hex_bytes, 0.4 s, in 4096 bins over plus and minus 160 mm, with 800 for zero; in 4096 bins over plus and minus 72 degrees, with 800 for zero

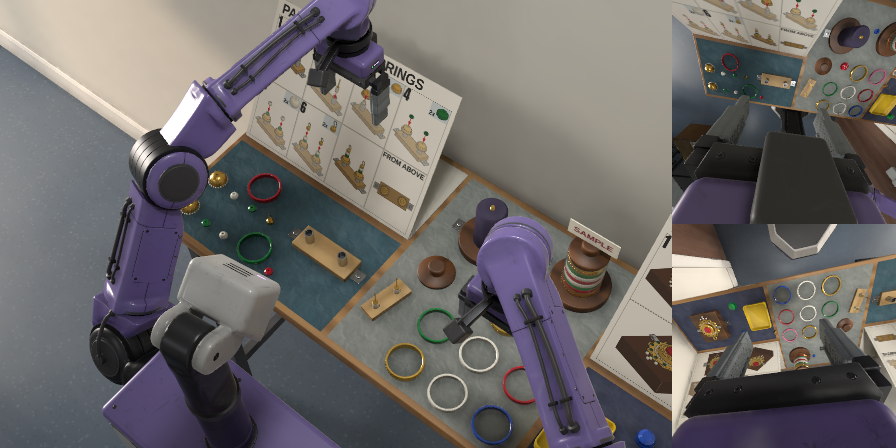R 149 1116 559, 0 100 0, -76 0 65, 94. L -42 1067 951, 0 100 0, 76 0 -65, 94. Base. Camera 1445, -5 83 56, 100 7 0

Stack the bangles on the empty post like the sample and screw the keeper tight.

800800800800800800000800800800800800800000C1E7F07C8
